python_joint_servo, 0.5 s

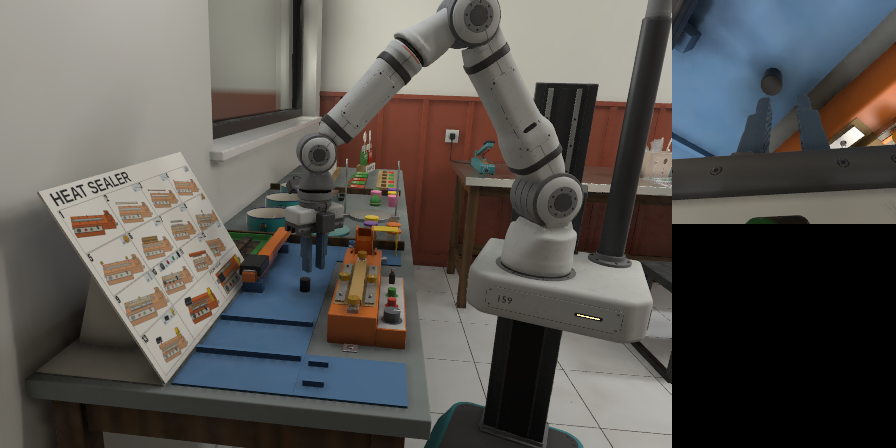R joints 52 28 110 0 42 -119, 363 -392 863, 1 0 -100, -92 40 -1, 22. Torso joints 428. Base. Camera 1154 49 1201, -86 -43 -27, -45 89 3
arm.servo_j([0.915, 0.481, 1.927, 0.006, 0.730, -2.077])
arm.gripper.move(0.022)
torso.move(0.428)
base.move(0.000, 0.000, 0.000)

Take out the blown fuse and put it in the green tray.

arm.servo_j([0.865, 0.322, 2.117, -0.004, 0.699, -1.680])
